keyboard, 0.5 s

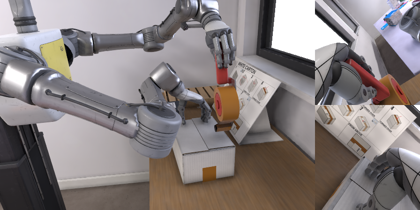R 107 425 845, 0 100 0, 98 0 21, 66, tips 12 12 134, 25 95 135, 6 94 135, -11 97 131. L 184 177 716, 13 94 -31, -6 32 94, 16, tips 15 -32 134, 25 -64 135, 7 -65 136, -11 -56 130. Base. Camera 1365, -3 38 92, 100 9 0

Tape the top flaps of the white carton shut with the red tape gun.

R> s1 z6 L> a24 f10 s92 j3 x15 thumb 0 2 1 index 0 -2 0 middle 0 -1 1 ring 0 4 -1
